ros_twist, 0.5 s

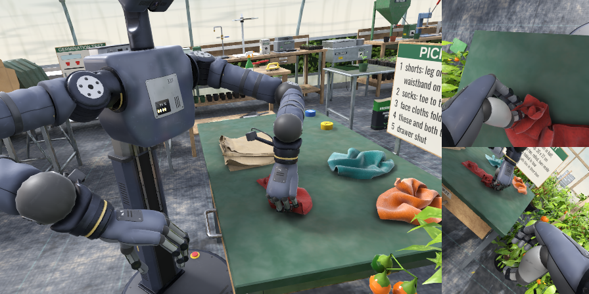R 433 -351 939, 8 12 -99, 55 82 14, 48, tips 15 16 124, 21 79 126, 4 78 125, -13 79 122, -28 81 109. L 481 39 848, -4 44 -90, -8 90 44, 4, tips 15 -33 126, 22 -52 126, 4 -53 126, -13 -48 122, -27 -49 110. Base. Camera 794 -590 1317, -58 72 -38, 80 60 -9

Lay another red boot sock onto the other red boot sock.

right_twist: {linear: {x: 0.000, y: 0.000, z: 0.000}, angular: {x: 0.00, y: 0.00, z: 0.00}}
right_gripper: {position: 0.048}
right_thumb: {thumb_x: 0.000, thumb_y: 0.000, thumb_z: 0.000}
right_index: {index_x: 0.000, index_y: 0.000, index_z: 0.000}
right_middle: {middle_x: 0.000, middle_y: 0.000, middle_z: 0.000}
right_ring: {ring_x: 0.000, ring_y: 0.000, ring_z: 0.000}
right_little: {little_x: 0.000, little_y: 0.000, little_z: 0.000}
left_twist: {linear: {x: -0.010, y: 0.020, z: 0.039}, angular: {x: -0.52, y: -0.06, z: 0.14}}
left_gripper: {position: 0.000}
left_thumb: {thumb_x: 0.000, thumb_y: 0.000, thumb_z: 0.000}
left_index: {index_x: 0.000, index_y: 0.000, index_z: 0.000}
left_middle: {middle_x: 0.000, middle_y: 0.000, middle_z: 0.000}
left_ring: {ring_x: 0.000, ring_y: 0.000, ring_z: 0.000}
left_little: {little_x: 0.000, little_y: 0.000, little_z: 0.000}
cmd_vel: {linear: {x: 0.000, y: 0.000}, angular: {z: 0.000}}
